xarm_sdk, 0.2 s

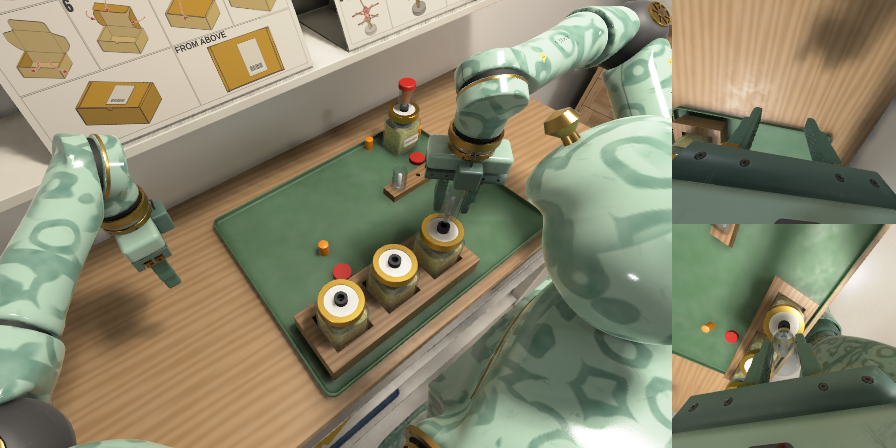R 345 -110 209, 0 1 -100, -71 -70 -1, 33. L 551 319 180, 0 1 -100, 100 -1 0, 60. Base. Camera 135 260 662, 51 -34 -79, -59 -80 -4
right.set_servo_cartesian([344.7, -109.8, 209.3, -179.7, 0.1, -45.5])
right.set_gripper_position(252)
left.set_servo_cartesian([551.4, 319.0, 179.8, 179.9, -0.6, 89.7])
left.set_gripper_position(463)
base.move(0.0, 0.0, 0.0)

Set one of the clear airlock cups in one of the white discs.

right.set_servo_cartesian([346.3, -111.8, 195.9, -179.6, 0.0, -45.5])
right.set_gripper_position(228)
left.set_servo_cartesian([551.4, 318.8, 179.7, 179.9, -0.6, 89.7])
